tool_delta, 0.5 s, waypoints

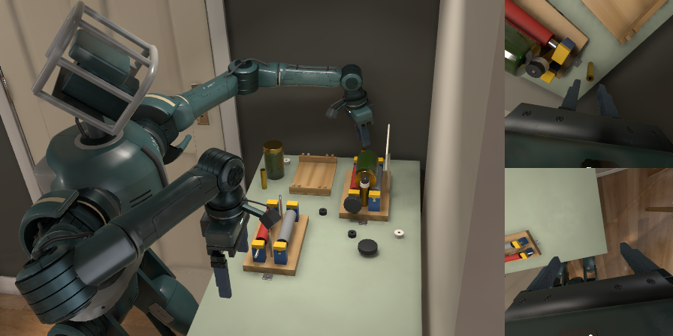R -96 687 762, 0 100 -1, -23 -1 -97, 110. L 256 853 1472, 18 98 5, -21 -1 98, 32. Base. Camera 957, -5 53 85, 100 9 0

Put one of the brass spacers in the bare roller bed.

R500500500 L502499536500500501500 B500500500
